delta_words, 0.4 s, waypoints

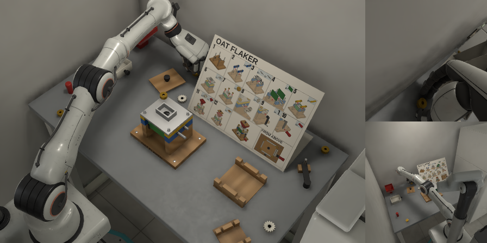R 29 1222 1240, 0 100 0, 92 0 -40, 35, tips 21 39 177, 33 94 178, 9 95 178, -14 58 94, -31 55 84. Base. Camera 2101, -1 78 63, 100 2 0

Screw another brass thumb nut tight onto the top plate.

R down 7 near 1 tipaway 0 close 4t500504500i500497500m500497500l500500500 B500500500
